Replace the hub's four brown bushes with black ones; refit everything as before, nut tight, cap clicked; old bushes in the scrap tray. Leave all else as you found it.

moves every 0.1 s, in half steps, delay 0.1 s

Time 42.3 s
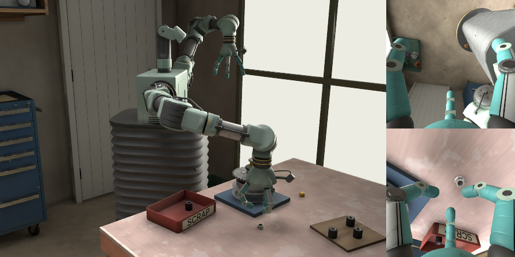C515 R553645541500600500432500426043t500470633i526515633m475515633e484568546 L543562739500600500484500401142t500582647i571459647m429459647e504506798

R497404602
R497404602
R500406601e523454513
R500406601e526448516
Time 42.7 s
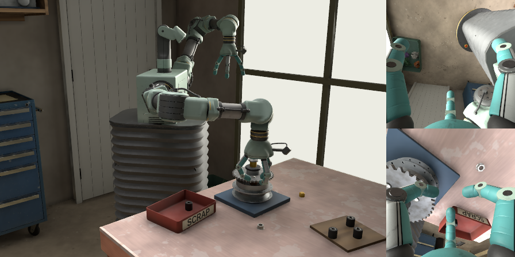C515 R553628559500600500432500426043t500470633i526515633m474515633e484562546 L543562739500600500484500401142t500582647i571459647m429459647e504506798

R498410600
R497418598
R498448582
R498482563
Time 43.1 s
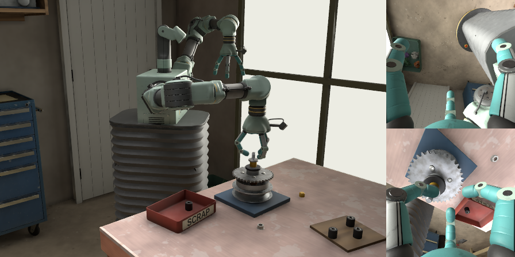C515 R553612576500600499432500426043t500470633i526515633m474515633e488553549 L543562739500600500484500401142t500582647i571459647m429459647e504506798

R498502534
R498504514
hold
hold
